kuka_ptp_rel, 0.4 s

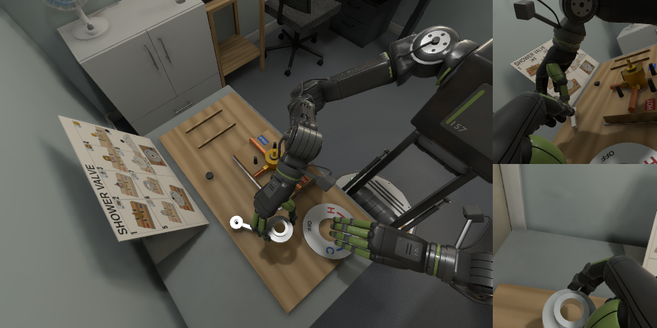R joints 57 33 -41 96 46 -77 61, 602 -129 140, 9 46 -88, 98 -18 1, 57, tips 15 10 124, 24 82 126, 6 82 125, -10 42 56, -22 42 51. L joints 52 33 -46 115 66 -57 13, 460 -12 149, 8 -44 -89, -56 72 -41, 96, tips 15 12 123, 21 -106 124, 4 -106 125, -13 -107 122, -28 -104 102. Torso joints 394. Camera 707 -55 720, -22 -41 -88, -81 58 -7

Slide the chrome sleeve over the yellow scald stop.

R: PTP_REL {A1 -5.87, A2 14.38, A3 9.08, A4 11.69, A5 10.44, A6 -2.16, A7 -2.04}
R: GRIP(42.4)
L: PTP_REL {A1 0.02, A2 -0.04, A3 -0.01, A4 -0.08, A5 0.02, A6 0.00, A7 -0.04}
